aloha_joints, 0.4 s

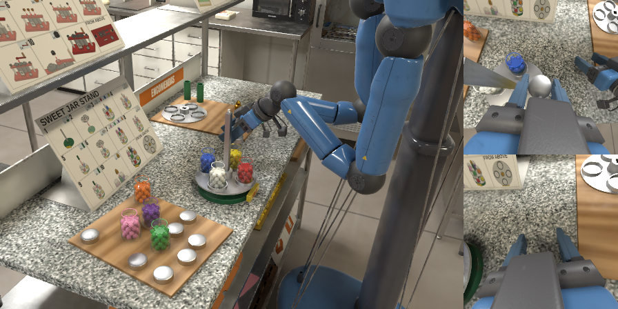R joints 0 -16 114 0 -48 0, 506 -216 915, 77 0 -64, 0 -100 0, 62. L joints -37 -5 127 -9 -84 12, 449 -17 1014, 60 -25 -76, -38 -92 0, 47. Torso joints 745. Base. Camera 359 1175 1623, 7 -87 -50, -99 -11 4
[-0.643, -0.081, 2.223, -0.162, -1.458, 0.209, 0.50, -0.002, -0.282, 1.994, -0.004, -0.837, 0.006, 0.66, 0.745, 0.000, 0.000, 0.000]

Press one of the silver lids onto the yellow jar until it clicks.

[-0.638, -0.084, 2.201, -0.159, -1.432, 0.208, 0.39, -0.001, -0.281, 1.993, -0.002, -0.837, 0.004, 0.66, 0.745, 0.000, 0.000, 0.000]
